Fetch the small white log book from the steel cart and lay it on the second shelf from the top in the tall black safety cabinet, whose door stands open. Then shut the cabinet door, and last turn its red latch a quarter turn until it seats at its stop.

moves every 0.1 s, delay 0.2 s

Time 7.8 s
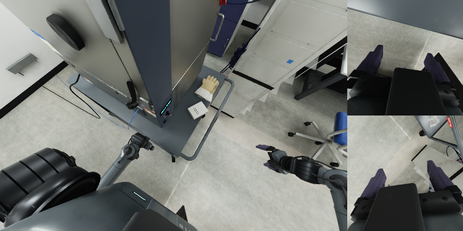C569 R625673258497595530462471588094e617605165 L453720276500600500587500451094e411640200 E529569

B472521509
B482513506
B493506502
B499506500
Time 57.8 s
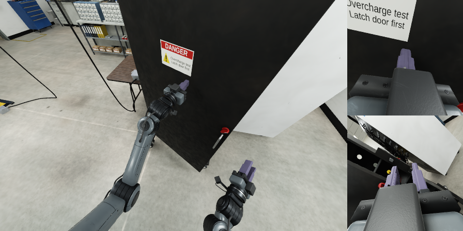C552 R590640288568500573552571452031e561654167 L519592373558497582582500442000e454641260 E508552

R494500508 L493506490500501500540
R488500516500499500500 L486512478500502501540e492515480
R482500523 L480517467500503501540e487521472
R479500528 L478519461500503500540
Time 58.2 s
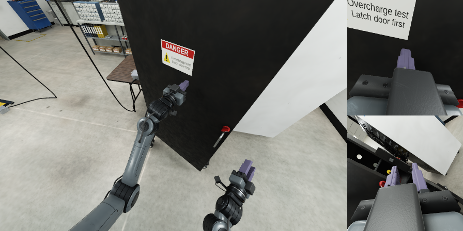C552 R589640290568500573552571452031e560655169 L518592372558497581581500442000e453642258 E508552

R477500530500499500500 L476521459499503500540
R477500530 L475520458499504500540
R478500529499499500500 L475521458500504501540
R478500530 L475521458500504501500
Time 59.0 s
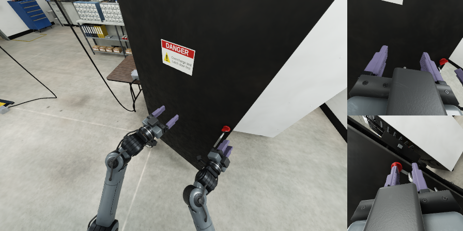C552 R569640316566500576554571454031e543657197 L496611334566500575575500434075e431658222 E508552

R494500509e503500510 L494506488
R499500502 L499502496500501500500
hold
hold
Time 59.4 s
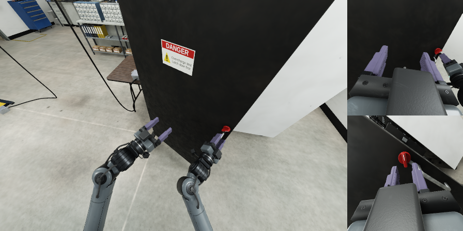C552 R565640322565500576554571454031e543657202 L491615326568500574574500432075e427658214 E508552

R505500505500499500500
R510501511
R513501515500499500500
R514501516
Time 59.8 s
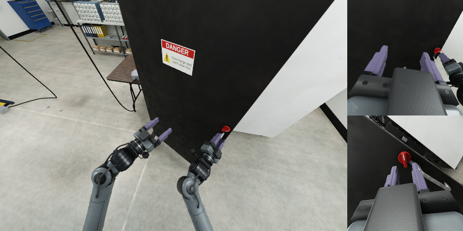C552 R566640323565500576554571454031e543657203 L491615326568500573573500432075e426658214 E508552

R514501515
R512500514
R510500513
R510500513500499500500
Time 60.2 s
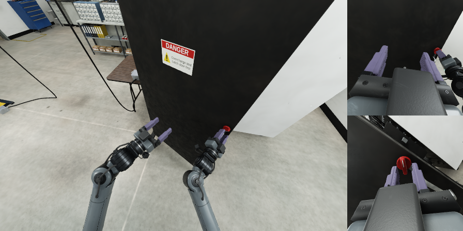C552 R572641330564500577554571455031e546657208 L491615326568500573573500432075e426658214 E508552

R512500514500498500500
R514500516500497500500
R517500521500496500500
R519500524500495500500
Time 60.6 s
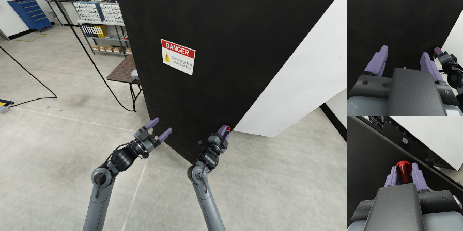C552 R576641336563500577555571455031e549656212 L491615325568500573573500432075e426658215 E508552

R521500527500495500500
R522500530500494500500e523495518
R521500532500494500500e524493519
R521500532500494500500
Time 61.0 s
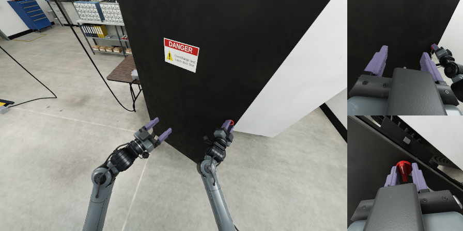C552 R585641346558500581558571459031e556655218 L491615326568500573573500432075e426658214 E508552

R519499531500494500500
R518500529500494500500
R516500528500495500500
R514500526500495500500
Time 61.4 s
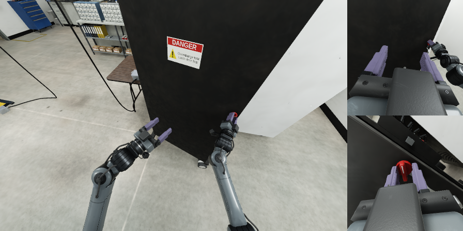C552 R594641361551500586561571464031e566652227 L491615326568500573573500432075e426658214 E508552

R512500525500495500500
R512500522499496500500
R509500521499496500500
R508500519500497501500
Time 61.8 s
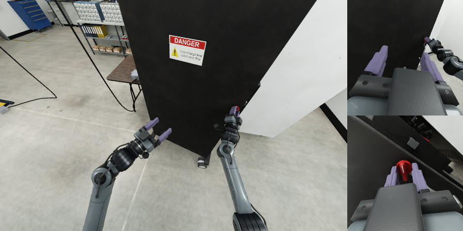C552 R601641373544499590564571469031e571647235 L491615326568500573573500432075e426658214 E508552

R508500517500497501500
R507500515500497500500
R506500513
R504500511500498500500
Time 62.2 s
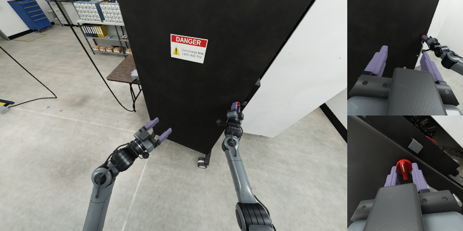C552 R605641382540500592564571472031e574642242 L491615326568500573573500432075e426658214 E508552

R503500509500498500500
R504500507 L500500500
R501500504500499500500
hold
